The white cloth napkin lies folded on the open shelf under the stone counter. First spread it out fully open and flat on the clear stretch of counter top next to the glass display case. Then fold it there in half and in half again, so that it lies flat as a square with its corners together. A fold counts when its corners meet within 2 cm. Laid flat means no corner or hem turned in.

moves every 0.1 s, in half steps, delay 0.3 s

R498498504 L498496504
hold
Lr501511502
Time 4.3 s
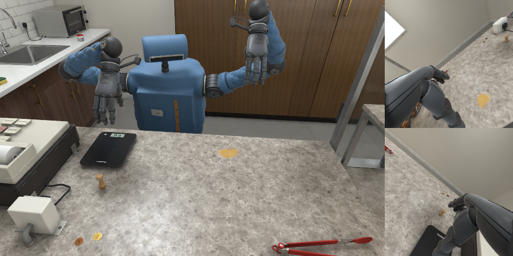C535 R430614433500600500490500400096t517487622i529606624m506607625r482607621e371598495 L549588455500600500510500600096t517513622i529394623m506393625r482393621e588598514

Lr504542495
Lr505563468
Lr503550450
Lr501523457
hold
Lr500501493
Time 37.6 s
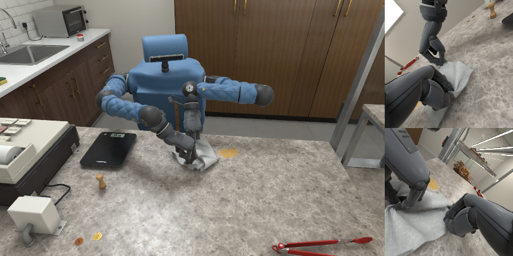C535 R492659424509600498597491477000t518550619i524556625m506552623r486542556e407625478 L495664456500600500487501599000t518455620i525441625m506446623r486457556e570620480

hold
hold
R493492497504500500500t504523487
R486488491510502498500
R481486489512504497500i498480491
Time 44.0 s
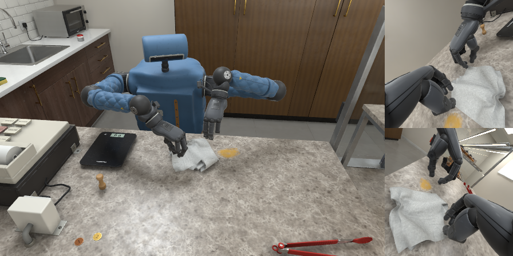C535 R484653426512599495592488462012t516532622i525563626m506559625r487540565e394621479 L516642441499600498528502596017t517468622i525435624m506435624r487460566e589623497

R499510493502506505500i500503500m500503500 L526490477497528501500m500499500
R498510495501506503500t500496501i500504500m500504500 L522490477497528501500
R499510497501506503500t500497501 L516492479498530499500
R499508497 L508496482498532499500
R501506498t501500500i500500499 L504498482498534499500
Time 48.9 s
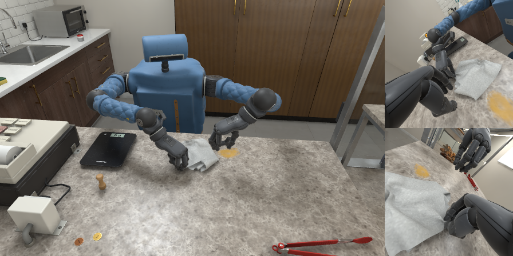C535 R485665421505600497588494453000t517544621i524557623m506554623r487541559e398625478 L525641421495600500600505508026t517475623i525432625m506432624r487460567e576628483

R500488504
R503474508m500490495 L498496504500502500500
R502464514498500499500t503521490i499487495m500490495 L498496504
R505458527494502493500 L496496500498506499500
R509456537492504488500 L494498499500510500500
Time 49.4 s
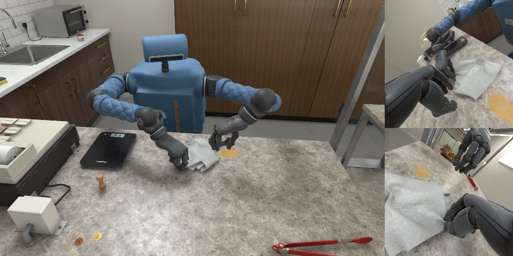C535 R485664421505600498588495453000t517544621i524557624m506554623r486543557e399625478 L526641421495600500600505508026t517475623i525432625m506432624r487460567e576628483

R514460551491504485500 L487498499500514500500
R518468561491502482500e465474510 L482500496500518500500
R520478571491502482500e464476512 L474504495500520500500
R520490575491502482500e469484510 L465508495501520498500
R519504573491502485500 L462510496499518497500
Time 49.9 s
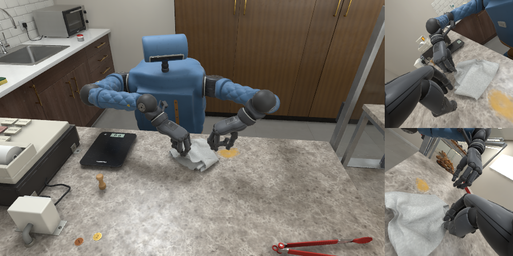C535 R489654430514599491586484451000t517544621i524557624m506554623r486543557e393619479 L524641420495600500600505498026t517475623i525432625m506432624r487460567e573627481

R516512565493502486500 L461510498498516499500
R514520555494500489500 L462510500500512500500
R510522544497500492500 L464510501500508500500e475502488
R507516532498500495500 L473508501e484498492
R503508521498500495500 L483502503500502500500
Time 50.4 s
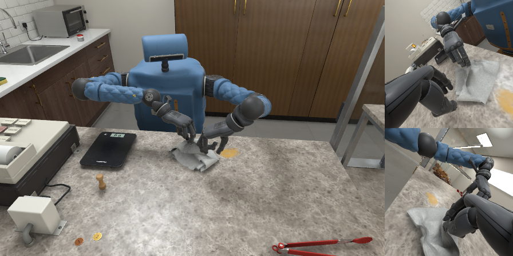C535 R495654448528594483581467452000t517544621i524557624m506554623r486543557e385614482 L515644418495600501598505481026t517475623i525432625m506432624r487460567e564627475

R501504512 L491500505500502500500
hold
hold
hold
hold
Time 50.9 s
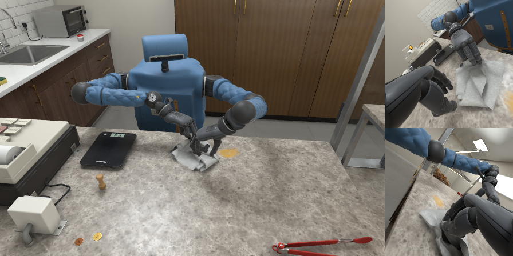C535 R496657454532593481580463453000t517544621i524557624m506554623r486543557e384618481 L510646418495600501597505478026t517475623i525432625m506432624r487460567e561627473

hold
R499498502
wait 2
R497498501
hold
L497498503t500501500i500499500m500499500
L488508508496498500500
L475522511490494498500t500502500i500498500m500498500
L467534514486490498500
L460540515484488497500t500502500
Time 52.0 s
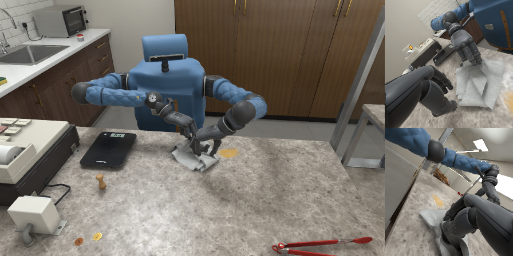C535 R496658454532593481580463453000t517544621i524557624m506554623r486543557e384618481 L510646418495600501597505478027t517475623i525431625m506431624r487460567e561627473

L463540514486490498500m500499500
L468536512489494499500
L477532507494496499500
L485526504
L492520503
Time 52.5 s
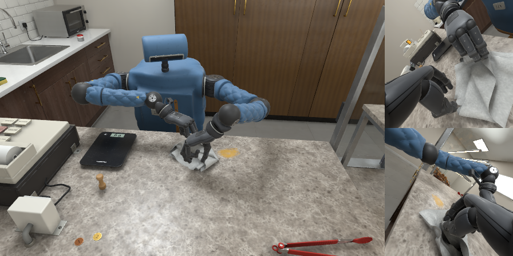C535 R496658454532593481580463453000t517544621i524557624m506554623r486543557e384618481 L501657420498599488599500486031t517477623i526430625m506429624r487460567e568633476

L496514505
L498508504
L499504502
hold
hold
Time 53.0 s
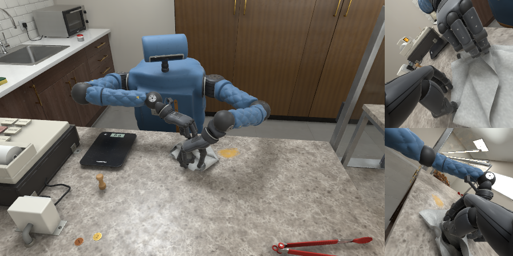C535 R496658454532593481580463453000t517544621i524557624m506554623r486543557e384618481 L498664421499599486599500488031t517477623i526430625m506429624r487460567e569637477

hold
L499498502499500502500
L499502502499500506500
L499504502501500507500
L499504502
R499498502 L497508501t500500501
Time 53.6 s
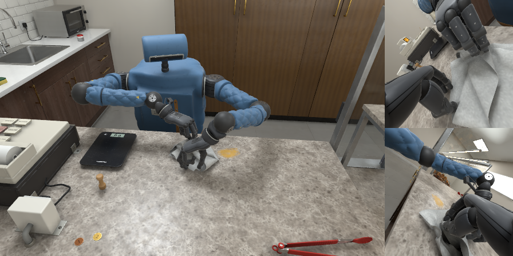C535 R496658454532593481580463453000t517544621i524557624m506554623r486543557e384618481 L498664420498599486599500488031t517477623i526430625m506429624r487460567e569637477

hold
L497508501500498500500t501503501i500497500m500498500
L496508500500494500500
L494508499502490501500t501505500i500496500m500496500
L494508499502488501500t500505500
